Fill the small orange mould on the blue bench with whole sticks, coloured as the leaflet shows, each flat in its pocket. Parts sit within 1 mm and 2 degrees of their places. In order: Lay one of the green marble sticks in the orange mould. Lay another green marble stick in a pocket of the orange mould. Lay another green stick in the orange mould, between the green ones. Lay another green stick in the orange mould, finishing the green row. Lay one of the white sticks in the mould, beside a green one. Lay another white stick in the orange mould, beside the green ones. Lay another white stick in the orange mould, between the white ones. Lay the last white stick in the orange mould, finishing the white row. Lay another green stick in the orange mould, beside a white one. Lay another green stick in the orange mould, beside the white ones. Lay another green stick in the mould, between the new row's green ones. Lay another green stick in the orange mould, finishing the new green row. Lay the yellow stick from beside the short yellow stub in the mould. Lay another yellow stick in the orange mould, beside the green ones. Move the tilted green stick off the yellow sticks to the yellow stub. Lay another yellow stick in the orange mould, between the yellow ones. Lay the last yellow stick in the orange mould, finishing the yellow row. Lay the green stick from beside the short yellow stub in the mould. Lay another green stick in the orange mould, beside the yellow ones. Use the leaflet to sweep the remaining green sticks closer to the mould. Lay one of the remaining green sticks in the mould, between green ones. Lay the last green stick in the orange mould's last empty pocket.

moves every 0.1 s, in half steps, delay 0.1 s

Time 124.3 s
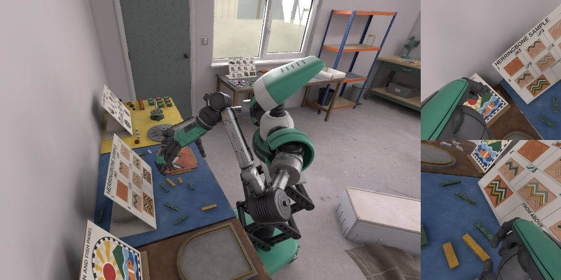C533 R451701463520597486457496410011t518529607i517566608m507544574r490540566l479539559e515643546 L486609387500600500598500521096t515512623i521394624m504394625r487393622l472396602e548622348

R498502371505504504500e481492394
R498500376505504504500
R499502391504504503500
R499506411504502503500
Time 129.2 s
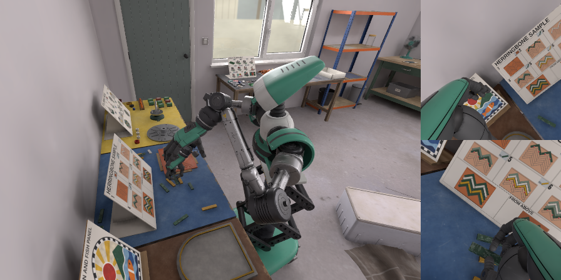C533 R462700460500598481406493465004t518533607i518558608m507545563r490542556l478541551e516630554 L486609387500600501598500521096t515512623i521394624m504394625r487393622l472396602e549622348

R501496627503564505500e538504568
R503498626505564504500e536504558
R503502626505564504500e534504550
R502502624505562504500e532502542
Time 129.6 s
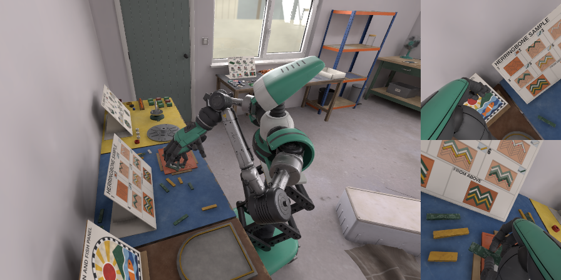C533 R463699483490598484401490504004t518533607i518558608m507545563r490542556l478541551e523630565 L486609387500600500598500521096t515512623i521394624m504394625r487393622l472396602e548623348

R501510609506554503500
R501516589505544502500
R499526556504530500500
R499530528
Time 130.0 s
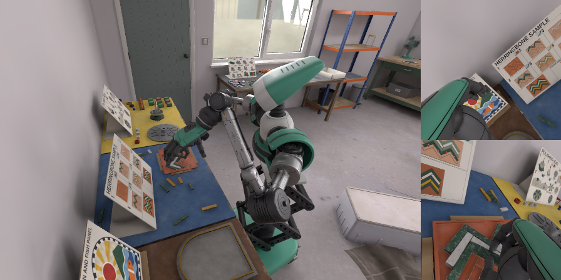C533 R463701504483598491408487537004t518533607i518558608m507545563r490542556l478541551e529631572 L486609387500600500598500521096t515512623i521394624m504394625r487393622l472396602e548623348

R499522507503504501500
hold
hold
hold
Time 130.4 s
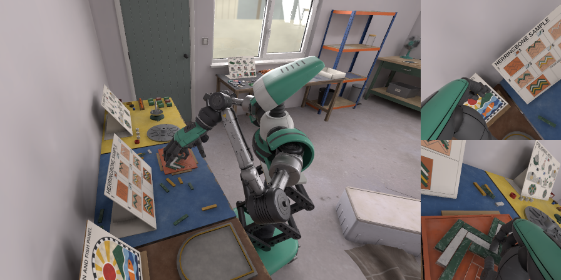C533 R462705505482598493410486541004t518533607i518558608m507545563r490542556l478541551e529634572 L486609387500600500598500521096t515512623i521394624m504394625r487393622l472396602e548623349

R496506509
R492512514498498501500
R492514514
R492510507
R495508503
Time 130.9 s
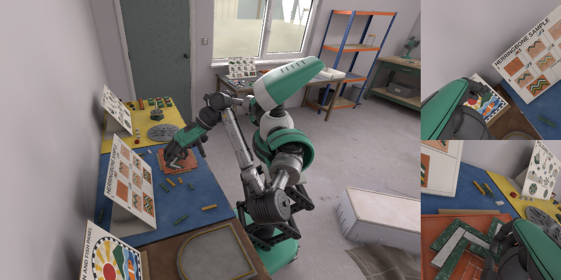C533 R461707508482598492409486540004t518533607i518558608m507545563r490542556l478541551e530634573 L486609387500600500598500521096t515512623i521394624m504394625r487393622l472396602e548623348

R496508500
R499508498498500501500
R500506496
R502502495496500500500
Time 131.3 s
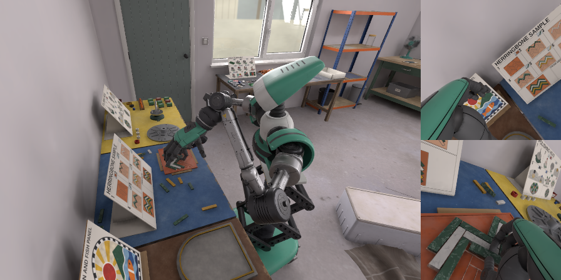C533 R460709508482598492409486540004t518533607i518558608m507545563r490542556l478541551e530635573 L486609387500600500598500521096t515512623i521394624m504394625r487393622l472396602e548623348

R502502495496500500500
R503502496496500502500
hold
hold
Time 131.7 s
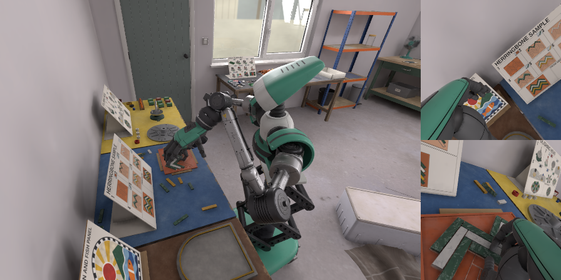C533 R460709507481597489410487540003t518533607i518559608m507545563r490542556l478541551e530636573 L486609387500600500598500521096t515512623i521394624m504394625r487393622l472396602e548623349

hold
Rt500502499i501497498
Rt500499500i500499500
Ri500501500
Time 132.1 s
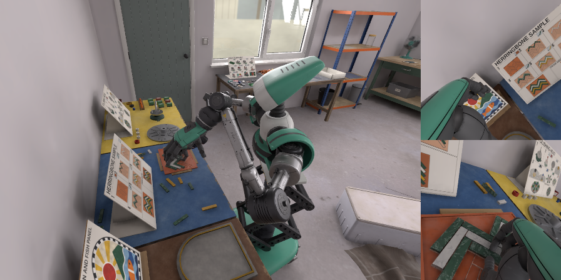C533 R460709507481598489410487540003t518533606i518559608m507545563r490542556l478541551e530636573 L486609387500600500598500521096t515512623i521394624m504394625r487393622l472396602e548623349

Rt500498500i500502500
Rt500497500i500503500
Rt500496500i500503500
R498498501i499505500
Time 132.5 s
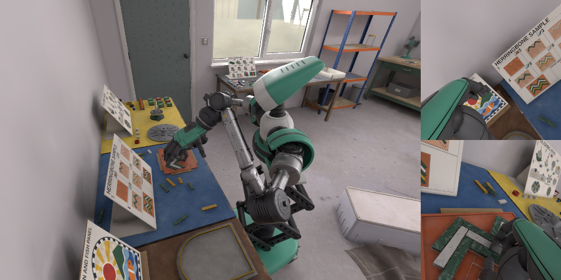C533 R461709506481598489409487540006t518531606i518561608m507545563r490542556l478541551e530636573 L486609387500600500598500521096t515512623i521394624m504394625r487393622l472396602e548623348

hold
Ri499502500
Ri500501500m500499505r500500503l500499501
Rm500498507r500499504l501498505
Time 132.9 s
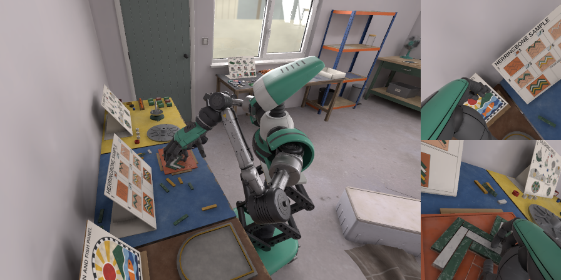C533 R460709507481598489409487540012t518528606i517565608m507545563r490542556l478541551e530636573 L486609387500600500598500521096t515512623i521394624m504394625r487393622l472396602e548623348

Ri500500499m500498508r500498507l500499504
Rt499501500m499500506
Rr500500503l500500502
Rm500501502r500500502
